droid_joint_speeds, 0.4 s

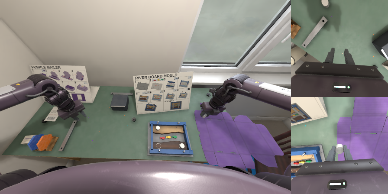R joints 100 71 -120 101 -69 -1 -60, 429 -390 112, 0 0 -100, -1 -100 0, 25. L joints 110 78 -126 107 -73 -1 -23, 400 402 134, 0 0 -100, 64 -77 0, 32. Torso joints 746. Base. Head 0 52. Camera 129 0 690, 61 0 -79, 0 -100 0

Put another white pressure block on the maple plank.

[-0.07, -0.29, 0.03, 0.67, 0.00, -0.24, 0.94, 0.83, 0.00, 0.00, 0.00, 0.00, 0.00, 0.00, 0.00, 0.71, 0.001, 0.000, 0.000, 0.000, 0.00, 0.00]
